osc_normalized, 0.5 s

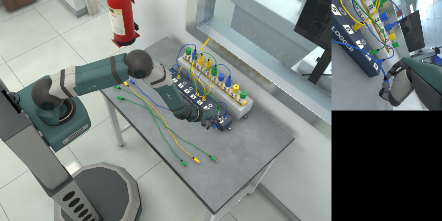R 604 -364 891, 12 -42 -90, 96 -18 21, 3, tips 18 34 106, 19 59 108, 6 45 63. Base. Camera -70 -766 2125, 38 42 -82, 73 -68 -1

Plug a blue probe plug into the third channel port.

[0.154, 0.419, 0.217, 0.403, -0.310, -0.221, 1.00, 0.001, 0.000, 0.000, -0.001, 0.006, 0.003, 0.000, 0.000, 0.000, 0.000, 0.000, 0.000]
